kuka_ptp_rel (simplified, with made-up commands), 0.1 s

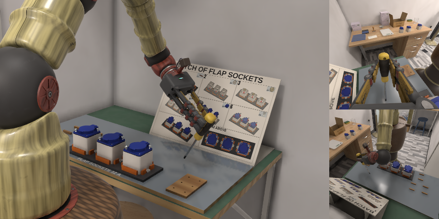R joints -18 47 22 65 -44 87 -37, 655 0 171, -23 -80 -55, -96 27 0, 32. Torso joints 280. Camera -309 -507 559, 79 53 -31, 57 -82 5

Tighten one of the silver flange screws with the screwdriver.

PTP_REL {A1 -1.62, A2 0.52, A3 0.33, A4 0.18, A5 -2.61, A6 0.47, A7 0.25}
GRIP(28.1)
